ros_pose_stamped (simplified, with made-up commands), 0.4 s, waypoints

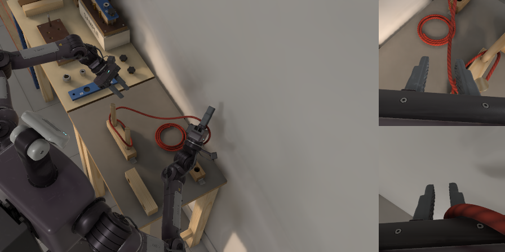R 665 -137 371, 80 15 59, 58 11 -81, 20. L 588 234 216, 19 -72 -67, -97 -25 0, 36. Base. Camera -168 -565 1663, 47 29 -84, 64 -77 10
right_pose: {position: {x: 0.6655, y: -0.1374, z: 0.3709}, orientation: {x: -0.349, y: 0.292, z: -0.569, w: 0.685}}
right_gripper: {position: 0.0203}
left_pose: {position: {x: 0.5883, y: 0.2344, z: 0.2164}, orientation: {x: 0.722, y: -0.558, z: 0.325, w: 0.248}}
left_gripper: {position: 0.0364}
base: {forward: 0.0000, left: 0.0000, turn_left: 0.000}

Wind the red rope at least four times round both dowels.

right_pose: {position: {x: 0.6500, y: -0.1984, z: 0.3657}, orientation: {x: -0.345, y: 0.298, z: -0.580, w: 0.675}}
left_pose: {position: {x: 0.5953, y: 0.1457, z: 0.2637}, orientation: {x: 0.721, y: -0.559, z: 0.324, w: 0.249}}
base: {forward: 0.0000, left: 0.0002, turn_left: 0.000}
